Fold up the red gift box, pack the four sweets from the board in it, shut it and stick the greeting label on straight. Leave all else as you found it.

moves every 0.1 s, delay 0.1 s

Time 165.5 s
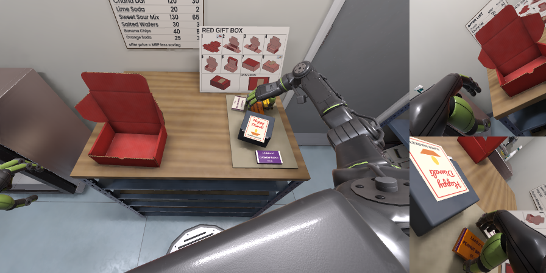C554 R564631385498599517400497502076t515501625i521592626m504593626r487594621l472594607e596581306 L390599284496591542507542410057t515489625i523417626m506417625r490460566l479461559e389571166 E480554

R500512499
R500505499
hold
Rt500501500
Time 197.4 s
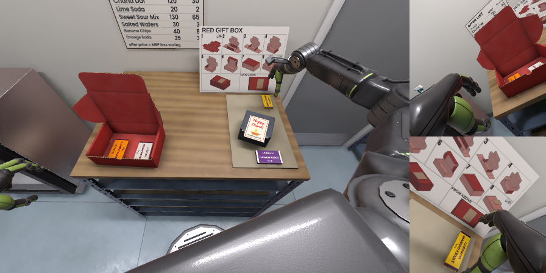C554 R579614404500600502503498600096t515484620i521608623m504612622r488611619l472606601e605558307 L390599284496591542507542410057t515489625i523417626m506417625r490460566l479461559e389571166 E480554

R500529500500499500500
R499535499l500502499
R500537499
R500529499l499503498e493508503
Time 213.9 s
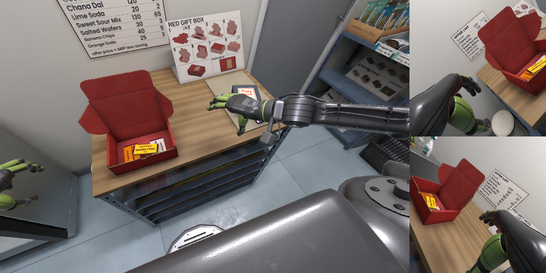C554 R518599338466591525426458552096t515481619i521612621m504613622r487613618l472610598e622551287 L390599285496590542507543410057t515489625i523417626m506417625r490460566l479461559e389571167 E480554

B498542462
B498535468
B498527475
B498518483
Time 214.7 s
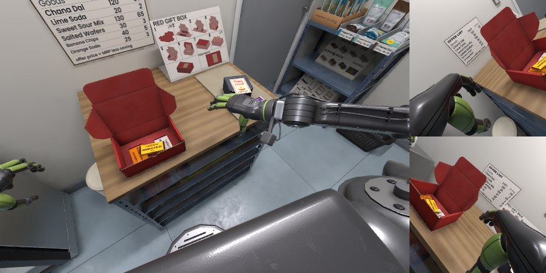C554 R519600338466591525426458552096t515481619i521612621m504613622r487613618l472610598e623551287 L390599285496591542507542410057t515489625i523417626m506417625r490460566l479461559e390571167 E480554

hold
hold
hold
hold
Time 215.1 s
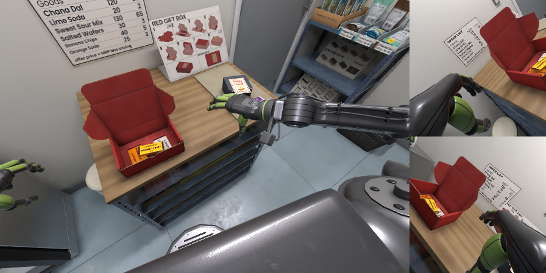C554 R518600338466591524426458552096t515481619i521612621m504613622r487613618l472610598e621551286 L390599285496591542507542410057t515489625i523417626m506417625r490460566l479461559e389571167 E480554

hold
hold
hold
Rt500501501i500498501m500499500
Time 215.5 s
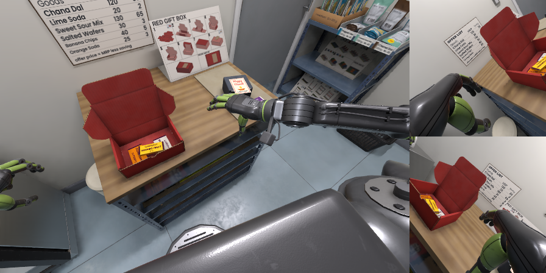C554 R518600338466591524426458552096t515481619i521612621m504613622r487613618l472610598e621551286 L390599285496591542507542410057t515489625i523417626m506417625r490460566l479461559e389571167 E480554

Rt500504503i500496503m500497502r500498501l500499501
Rt501507504i500495503m500495503r500496503l500497503
Rt500505503i500495503m500495503r500495503
Ri500497501r500496502l500495503
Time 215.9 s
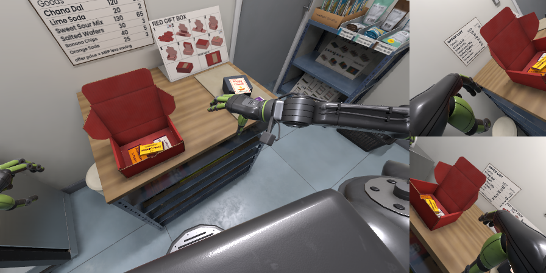C554 R518600338466591524426458552096t515486622i521608623m504609624r487610620l472609599e622551286 L390599285496591542507542410057t515489625i523417626m506417625r490460566l479461559e389571167 E480554

hold
Rm500499500
hold
hold
hold
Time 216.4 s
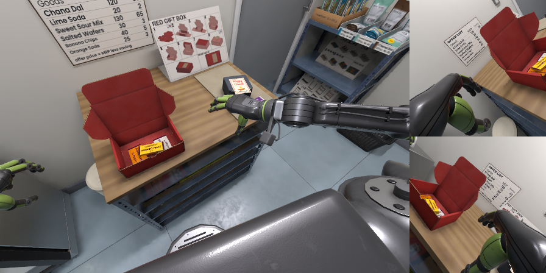C554 R518600338466591524426458552096t515488623i521606624m504606625r487607621l472602603e622551286 L390599285496591542507542410057t515489625i523417626m506417625r490460566l479461559e389571167 E480554

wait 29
R514502518498503498500t500511501i500485501m500489500r500488500l500491505
R528505537495506495500m500488500r500487500
R533506544494507495500t500509501i500493500m500488500r500488500l500495502
R532506543494507495500t500507500i500498500m500495500r500494500l500499500
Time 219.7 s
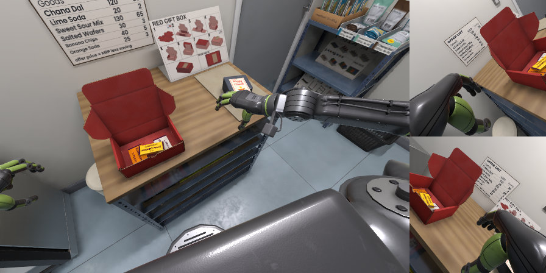C554 R524601346470593523427463557084t515496624i521593625m504597625r487597621l473594607e622550287 L390599285496591542507542410057t515489625i523417626m506417625r490460566l479461559e389571167 E480554

R533506543494508494500t500505501i500497501m499500500
R532505542494508494500t500510501i500494501m500499500
R532506542495507495500t500501500i500499500m500498500l499503499
R532506543495507495500
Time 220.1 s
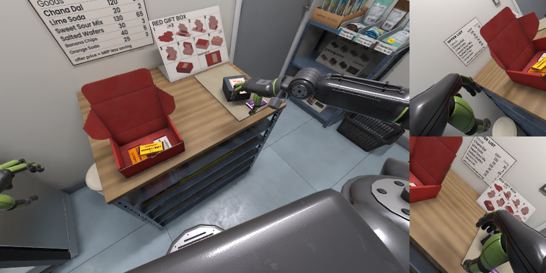C554 R539604364480597516431474568072t515504625i521589626m504593625r487592621l473590609e619552290 L390599285496591542507542410057t515489625i523417626m506417625r490460566l479461559e389571166 E480554

R532506543494508494500
R532506542494508494500i500501500
R532506542495508494500
R533506543495508494500
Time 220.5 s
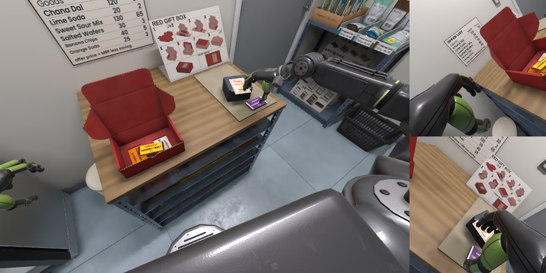C554 R553608383489599509438486577072t515503624i521590625m504591625r487591621l473591608e614555298 L390599285496591542507542410057t515489625i523417626m506417625r490460566l479461559e389571166 E480554

R533506543495507494500e474502527
R530505539496507494500e471501529
R518502523498505496500
R506500506
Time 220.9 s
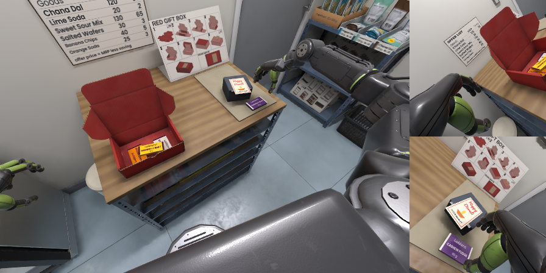C554 R568611402498600501446498584073t515503624i521591625m504591625r487591621l473591608e602557310 L390599284496591542507542410057t515489625i523417626m506417625r490460566l479461559e389571166 E480554

hold
hold
R500499499
hold
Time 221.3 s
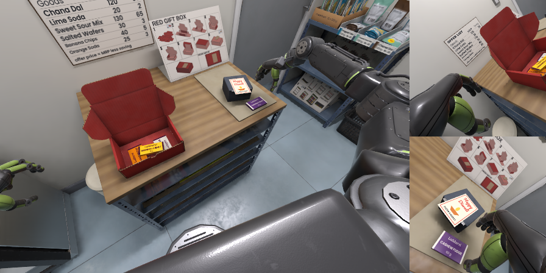C554 R570611403499600501448499585073t515503624i521591625m504591625r487591621l473591608e601557311 L390599284496591542507542410057t515489625i523417626m506417625r490460566l479461559e389571166 E480554

R501509500
R503524501
R503534500500501500500
R501534499
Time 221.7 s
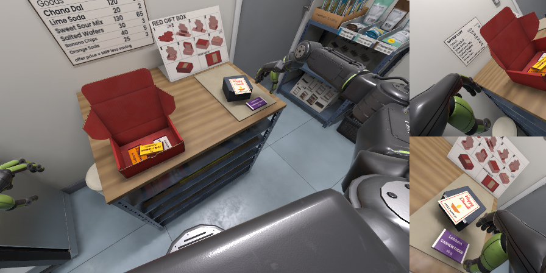C554 R570616404499600501448499585073t515503624i521591625m504591625r487591621l473591608e600560311 L390599285496591542507542410057t515489625i523417626m506417625r490460566l479461559e389571166 E480554

R500531499
R499529499
R500524499
R500517499
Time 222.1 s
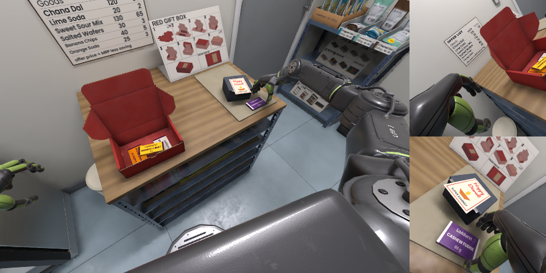C554 R570631404499600500448499586073t515503624i521591625m504591625r487591621l473591608e597566312 L390599284496591542507542410057t515489625i523417626m506417625r490460566l479461559e389571166 E480554

R500509499
R500503499
hold
hold
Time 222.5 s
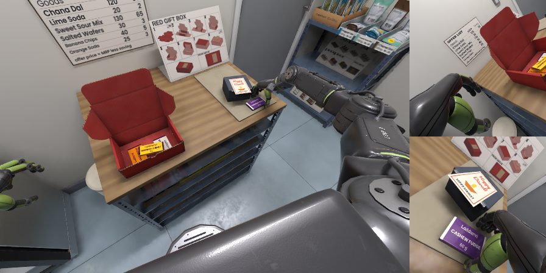C554 R570636404499600501448499586072t515503624i521591625m504591625r487591621l473591608e595569313 L390599284496591542507542410057t515489625i523417626m506417625r490460566l479461559e389571166 E480554

R500499499
R500498499
hold
Rm500501501
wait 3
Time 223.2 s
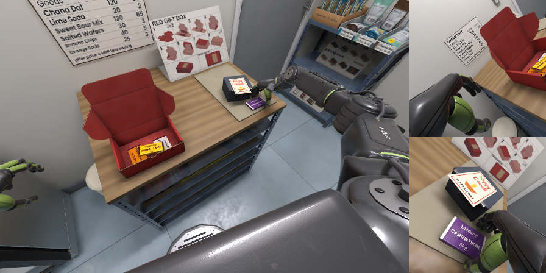C554 R570636404499600501448499586073t515503624i521591625m504591626r487591621l473591608e595569313 L390599284496591542507542410057t515489625i523417626m506417625r490460566l479461559e389571166 E480554

hold
Rm500500499
R500498499
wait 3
Rt503516500i500490500m500492500
Rt502518501i501493501m499496502
Rt502519500i503490500m499490499
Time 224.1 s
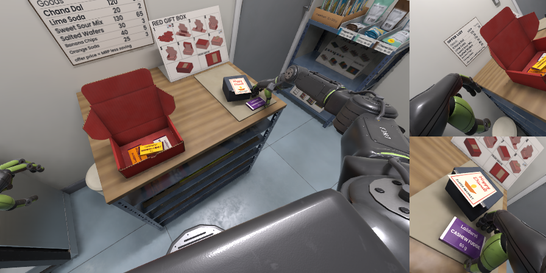C554 R570636404499600501448499586067t515506624i521588626m504589625r487591621l473591608e595569313 L390599284496591542507542410057t515489625i523417626m506417625r490460566l479461559e389571166 E480554

Rt501505500i502490500m500490499
Rt502515499i502490499
Rt501519498i502490499m500490498
Ri502490499m499490498
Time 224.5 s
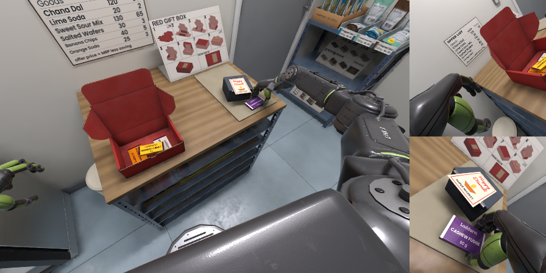C554 R570636404499600501448499586051t518515625i524581626m504582625r487591621l473591608e595569313 L390599284496591542507542410057t515489625i523417626m506417625r490460566l479461559e389571166 E480554

hold
hold
R504478493t501520497i499490499
R508456487e527475487
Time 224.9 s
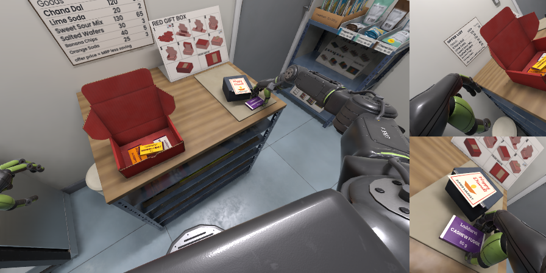C554 R570636404499600501448499586050t517516626i527580626m503582625r487591621l473591608e595569313 L390599284496591542507542410057t515489625i523417626m506417625r490460566l479461559e389571166 E480554

R509447486
R504450486
R490462484
R476476481
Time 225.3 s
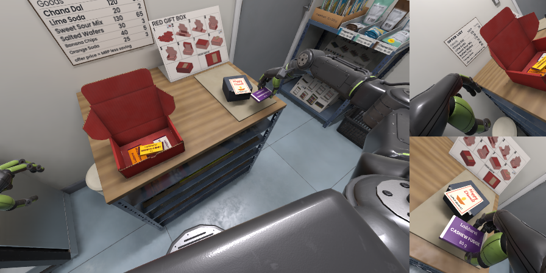C554 R573616399500600501448499586050t518516626i526580626m502581625r487591621l473591608e605559307 L390599284496591542507542410057t515489625i523417626m506417625r490460566l479461559e389571166 E480554

R465489476
R459495472
R457498470
R457499469
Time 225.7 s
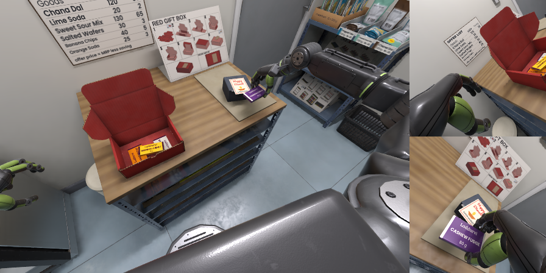C554 R559610389500600501448499586050t518516626i526580626m502581625r487591621l473591608e610556303 L390599284496591542507542410057t515489625i523417626m506417625r490460566l479461559e389571166 E480554

R457499469e498497503
R457499470500501500500e495498506
R457498470e492504508
R457499470e488506511
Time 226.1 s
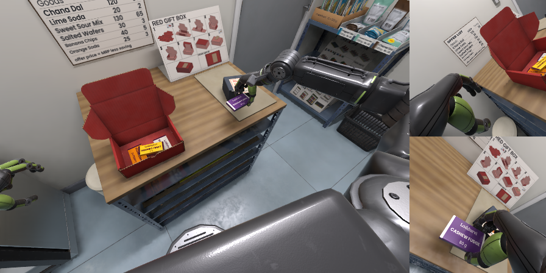C554 R540609376500600501449499586050t518516626i526580626m502581625r487591621l473591608e609555304 L390599285496591542507542410057t515489625i523417626m506417625r490460566l479461559e389571166 E480554

R457499470499500501500
R457499469
R457499469
R457498470
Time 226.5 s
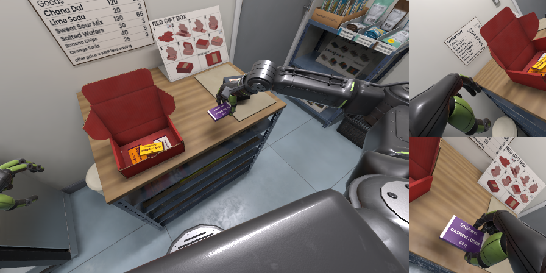C554 R520610362499600501449499586050t518516626i526580626m502581625r487591621l473591608e603558309 L390599285496591542507542410057t515489625i523417626m506417625r490460566l479461559e389571166 E480554

R457498470
R457499470e467508520
R458499471500501500500e462507520
R457499473e459510518
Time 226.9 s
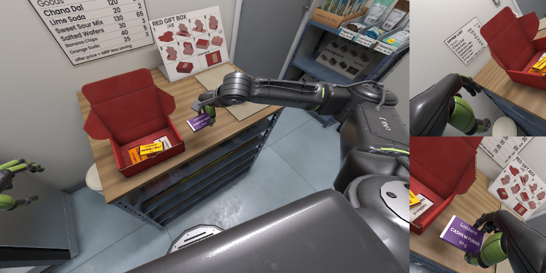C554 R501610349499600500449499586050t518516626i526580626m502581625r487591621l473591608e590563318 L390599285496591542507542410057t515489625i523417626m506417625r490460566l479461559e389571166 E480554

R456499476e454510516
R455499480e451507514
R453498486e448506511
R451498490e447503508
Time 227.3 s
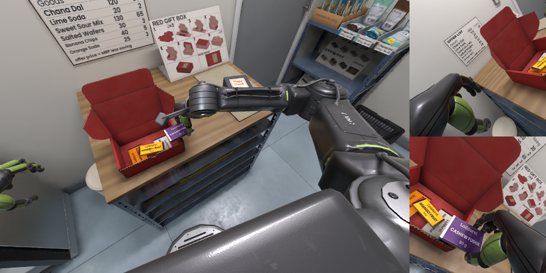C554 R481610339500600500450499587050t518516626i526580626m502581625r487591621l473591608e571567325 L390599285496591542507542410057t515489625i523417626m506417625r490460566l479461559e389571166 E480554

R450499494e447503504
R453502497e452501501
R462511498
R472521499
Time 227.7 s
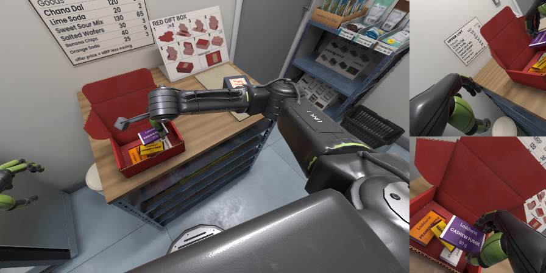C554 R459610337500600500450500587050t518516626i527580626m502581625r487591621l473591608e548568327 L390599284496591542507542410057t515489625i523417626m506417625r490460566l479461559e390571166 E480554

R486534500500501501500
R497543500
R502534499
R502520499
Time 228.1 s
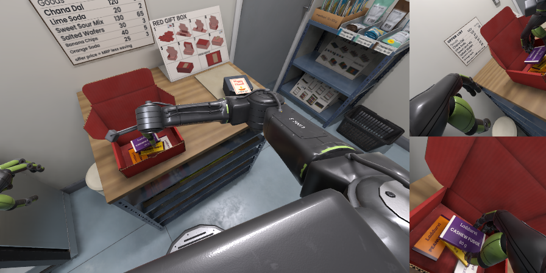C554 R451624337500600500451500587050t518516626i527580626m502581625r487591621l473591608e541575324 L390599284496591542507542410057t515489625i523417626m506417625r490460566l479461559e390571166 E480554

R502508500
hold
hold
R501498499
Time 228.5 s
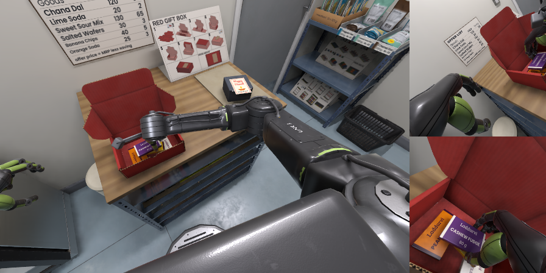C554 R451630337499600500450499587050t518516626i527580626m502581625r487591621l473591608e541578323 L390599284496591542507542410057t515489625i523417626m506417625r490460566l479461559e390571166 E480554

hold
Lt500503500i500496500m500498500r500500501
Lt500510501i499489501m500493501r500502512l501502506
Lt500517500i498482500m499485501r498488541l501500526
Lt500519498i498483498m498481499r496461553l497477545
Li499489498m498484499r497436539l492442537
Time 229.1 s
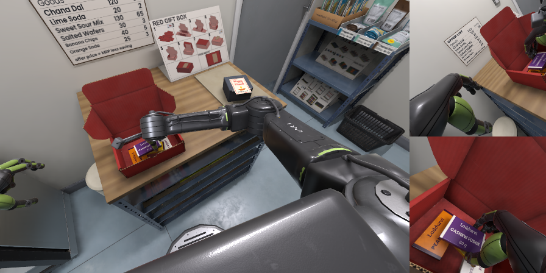C554 R451630336499600500451499587050t518516626i527580626m502581625r487591621l473591608e541578323 L390599284496591542507542410077t515499625i523405627m506409627r490462584l480464569e390571166 E480554

Lr500453515l491441516
Li500497499r501476500l496460497
Lr501488498l500484494
hold
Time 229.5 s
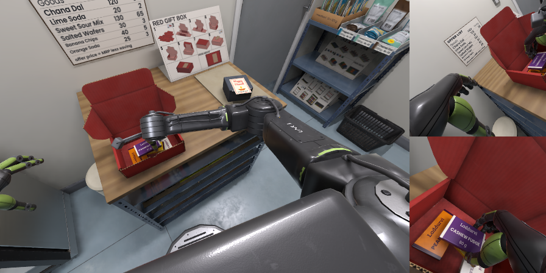C554 R451630336499600500450499587050t518516626i527580626m502581625r487591621l473591608e541578323 L390599284496591542507542410096t515512623i522394624m504394626r488402623l471401605e390571166 E480554

Rt501519497 Lt500498501i500501501m500501500r500497499l501500500
Rt500509499i500495499m500496499l500501500 Lt500484501i499512501m500512499r500511499l500509505
R501500500t500499500i500501500m500501500 Lt500489501i500514501m500512500
Rt500498500i500503500m500503500r500503500l500502499 Lt500489500i500513500m500512500r500511500l500509504
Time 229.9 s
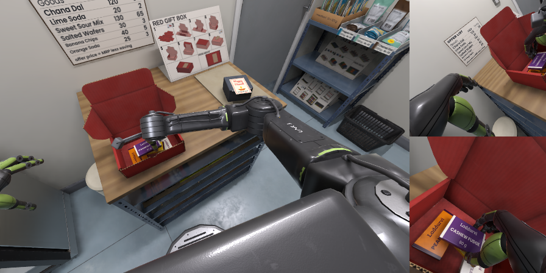C554 R451630336499600500451499587050t518515626i527580626m502581625r487591621l473592608e541578323 L390599284496591542507542410095t515508624i521399625m504397625r488398622l472399604e390571166 E480554

Rt500496500i500504500m500504500r500505500l500504498 Lt500495500i500512500m500512500r500512500l501508503
R502499499t499489499i499509500m500510500r500509500l500507497 Li500512500m500512500r500512500l501513502
Rt498491499i497506500m501506500r500504500l500502499 Lt500497498i500512500m500512500r500512500l500514501
Rt498495499i496503500m501501500r500498500l500498501 Lt500490500i500512500m500512500r500512500l500510499
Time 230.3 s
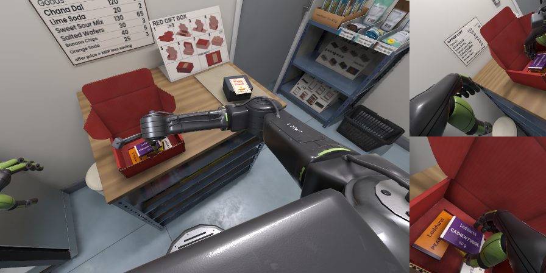C554 R451630337499600500450499587061t517510626i526586626m502587625r487597621l473596606e541578323 L390599284496591542507542410066t515496625i521417625m504414625r488415622l473413610e390571166 E480554

R501499499i496499500m501498500r500493500l500495502 Lt500488500i500512500m500512500r500512500l500509499
Rr500491500l500496502 Lt500488500i500512500m500512500r500512500l500511500
Rl500496502 Lt500489500i500512500m500512500r500512500l500512500
Lt500489500i500511500m500512500r500512500l500512500
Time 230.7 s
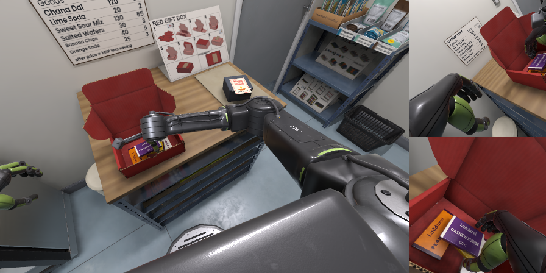C554 R451630336499600500451499587068t516505625i522588626m503589625r487592621l473593608e541578323 L390599284496591542507542410039t515484624i521432625m504429625r488430622l473428609e390571166 E480554

Lt500489500i500506500m500506500r500505500l500505500
Lt500488500i500503500m500505500r500505500l500504500
Lt500496500i500502500m500501500
Lt501492497i500506498m500505498
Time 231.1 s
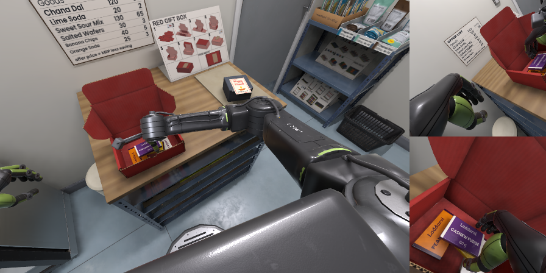C554 R451630336499600500451499587068t516505625i521588626m503589625r487589621l473590609e541578323 L390599284496591542507542410015t515471625i521442626m504440626r488440622l472439609e390571166 E480554

Lt500495500i500501500m500501500
Lt501491498i500503499m500502499
Lt501485495i499507497m500503498
Lt499502500i500498500m500499500
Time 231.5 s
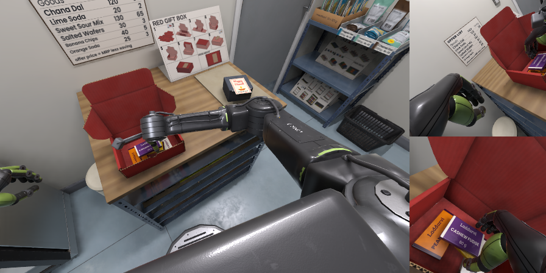C554 R451630336499600500451499587068t516505625i521588626m503589625r487589621l473590609e541578323 L390599284496591542507542410004t516463624i521445625m504443625r488442622l472440609e390571166 E480554

Lt499505502m500498501
hold
Li500498501
R501492499e499493503
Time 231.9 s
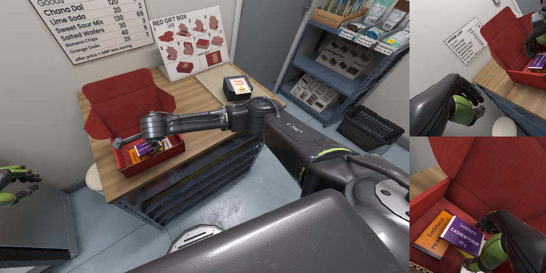C554 R451630336499600500451499587068t516505625i521588626m503589625r487589621l473590609e541578323 L390599284496591542507542410005t515463624i521443625m504442625r488442622l472440609e390571166 E480554

R502479499
R504465496 L502499499
R506454490 L504500499500502500500e501502500
R506453490501500500500 L508502498500505499500e502503499
